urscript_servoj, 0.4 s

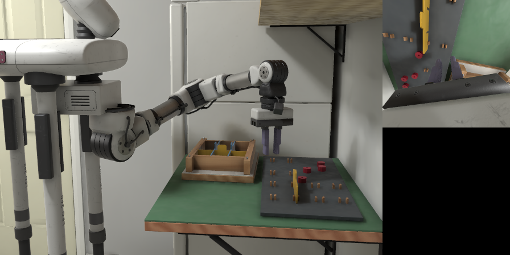R joints -58 107 72 103 69 103 17, 699 24 997, 0 0 -100, -92 -38 0, 21. Torso joints 535. Base. Camera 654 -1289 1303, -14 97 -18, 99 14 -1
servoj([-1.0043, 1.8639, 1.2629, 1.7945, 1.2085, 1.7973, 0.3025])
rq_move(205)
set_torso([0.535])
set_base([0.000, 0.000, 0.0000])

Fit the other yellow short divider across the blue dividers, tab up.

servoj([-0.7507, 1.8355, 1.3255, 1.5841, 1.2944, 1.8015, 0.6839])
set_base([0.000, 0.000, 0.0001])
